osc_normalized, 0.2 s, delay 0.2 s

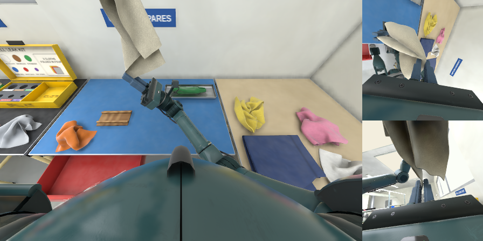R 457 170 1123, 0 68 73, 100 -1 0, 8. L 446 114 1337, 0 -64 -76, -1 -76 64, 10. Base. Head 0 52. Camera 105 0 1337, 62 0 -78, 0 -100 0

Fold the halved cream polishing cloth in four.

[0.000, 0.000, 0.000, 0.000, 0.000, 0.000, 0.95, 0.000, 0.000, 0.000, 0.000, 0.000, 0.000, 0.90, 0.000, 0.000, 0.000, 0.000, 0.000]
